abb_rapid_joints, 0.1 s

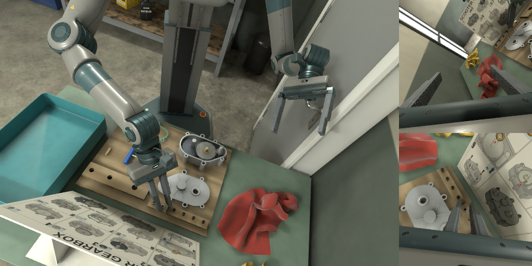R joints 56 21 -69 71 -131 55 17, 794 -74 46, 45 28 -85, 52 -85 0, 21. L joints 8 27 4 128 38 -63 132, 643 288 268, 88 -32 -36, -48 -55 -68, 128. Torso joints 814. Base. Camera 1041 -102 757, -58 17 -79, 4 98 18
T_ROB_R: MoveAbsJ [55.9,20.9,-69.1,70.7,-131.1,54.7,16.5], vmax, fine, tool0;
T_ROB_R: g_MoveTo 21.2;
T_ROB_L: MoveAbsJ [7.7,26.8,3.8,128.1,37.9,-63.4,131.7], vmax, fine, tool0;
T_ROB_L: g_MoveTo 128.0;
Set_torso [814.3];
Set_base [0.0,0.0,0.0];

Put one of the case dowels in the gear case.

T_ROB_R: MoveAbsJ [55.4,20.6,-69.2,69.8,-131.4,53.7,16.2], vmax, fine, tool0;
Set_base [0.2,0.0,0.0];
